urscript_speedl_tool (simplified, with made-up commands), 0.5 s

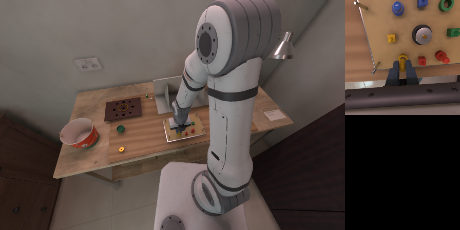R 39 654 357, 0 100 0, 97 0 22, 13. Base. Head 5 54. Camera 1543, 0 81 59, 100 0 0

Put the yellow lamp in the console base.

speedl(in_tool([0.001, 0.003, 0.020, 0.00, 0.00, 0.00]), a=5)
rq_move(255)
set_base([0.000, 0.000, 0.000])
set_head([0.00, 0.00])
